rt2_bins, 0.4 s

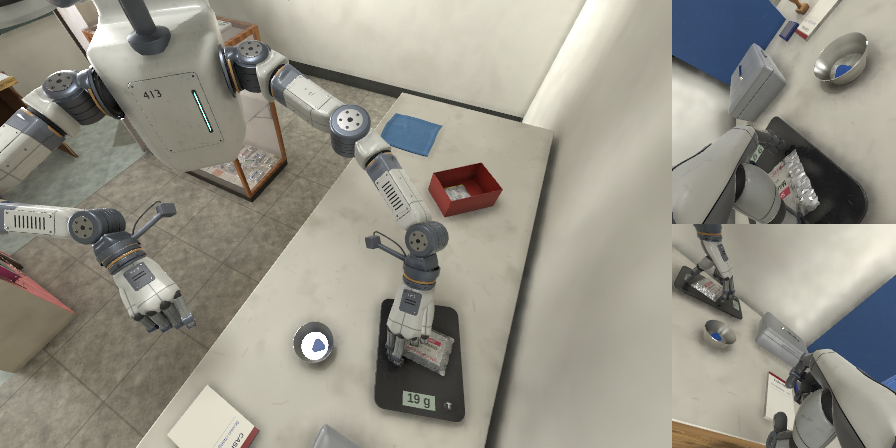R 500 -53 983, 34 10 -94, 79 51 34, 19, tips 17 23 106, 17 71 108, 6 44 74, -10 40 66, -21 39 60. L 619 349 888, 17 15 -97, -72 69 -2, 93, tips 15 7 124, 23 -101 125, 6 -101 126, -10 -40 62, -22 -40 57. Camera 762 184 1533, -57 13 -81, 27 96 -4

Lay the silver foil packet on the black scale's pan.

0 128 128 128 128 128 128 205 128 128 128 128 128 128 128 128 128 128 128 128 128 128 128 112 124 162 125 120 136 7 128 128 128 128 128 128 128 128 128 128 128 130 128 128 129
